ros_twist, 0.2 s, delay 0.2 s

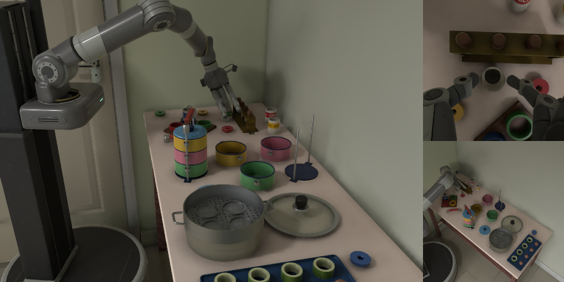R 610 391 74, 34 10 -93, 28 -96 0, 49, tips 0 -38 176, 30 125 157, 0 34 178, -30 125 157. Base. Camera 700 -1322 707, -8 90 -43, 100 9 -1

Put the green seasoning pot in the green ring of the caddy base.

twist: {linear: {x: 0.000, y: 0.001, z: -0.018}, angular: {x: 0.00, y: 0.00, z: 0.00}}
gripper: {position: 0.028}
thumb: {thumb_x: 0.000, thumb_y: 0.013, thumb_z: 0.000}
index: {index_x: 0.000, index_y: -0.004, index_z: -0.001}
middle: {middle_x: 0.000, middle_y: -0.020, middle_z: -0.005}
ring: {ring_x: 0.000, ring_y: -0.004, ring_z: -0.001}
cmd_vel: {linear: {x: 0.000, y: 0.000}, angular: {z: 0.00}}
